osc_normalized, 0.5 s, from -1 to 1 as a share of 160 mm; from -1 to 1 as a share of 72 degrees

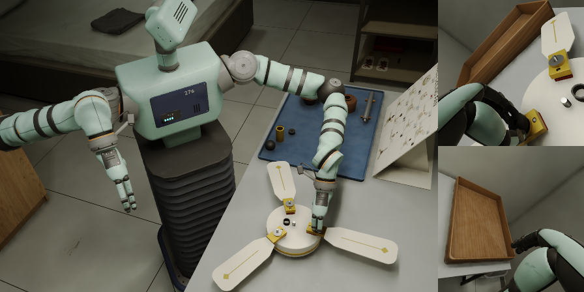R 470 -240 1232, 0 0 -100, 100 0 0, 81, tips 13 -10 103, 18 89 104, 3 90 105. L 535 249 902, 0 0 -100, -81 59 0, 18, tips 11 -24 104, 17 -57 105, 3 -54 104. Base. Camera 1167 -215 1938, -71 21 -67, 37 92 -10

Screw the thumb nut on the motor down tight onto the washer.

[0.000, 0.000, 0.000, 0.000, 0.000, 0.000, -1.00, 0.000, 0.000, 0.000, 0.000, 0.000, 0.000, 0.000, 0.000, 0.000, 0.002, 0.000, -0.012, -0.002, -0.004, -0.309, 0.93, 0.000, 0.000, 0.000, 0.000, 0.000, 0.000, 0.000, 0.000, 0.000, 0.000, 0.000, 0.000]
